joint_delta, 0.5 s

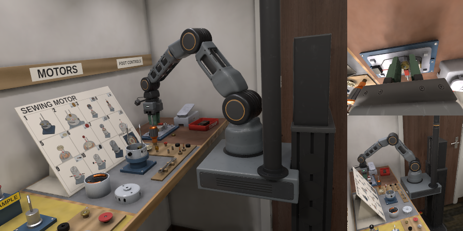R joints 16 30 96 1 54 -18, 524 -128 914, 0 1 -100, 3 -100 -1, 23. Torso joints 452. Base. Camera -157 949 1230, 46 -86 -23, -89 -45 -10

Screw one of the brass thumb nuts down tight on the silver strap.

R489496507494492289499 B500500499
